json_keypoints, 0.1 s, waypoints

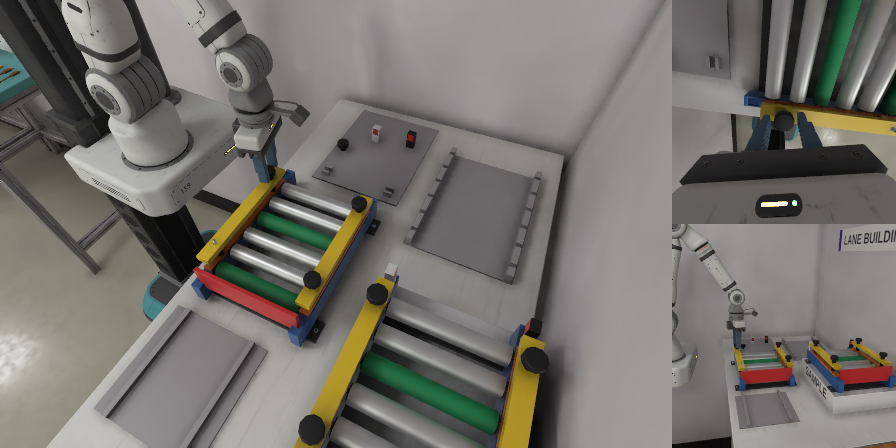R 373 29 977, 0 0 -100, 29 -96 0, 38. Base. Camera 797 -386 1501, -34 53 -78, 86 51 -3
{"arm": {"points": [373.1, 29.7, 1097.2, 364.6, 56.9, 977.1, 381.5, 1.9, 977.3]}, "base": [0.0, 0.0, 0.000]}

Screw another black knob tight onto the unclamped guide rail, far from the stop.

{"arm": {"points": [372.8, 28.8, 1097.3, 360.8, 55.2, 977.3, 383.5, 2.3, 977.2]}, "base": [0.6, 0.0, 0.000]}
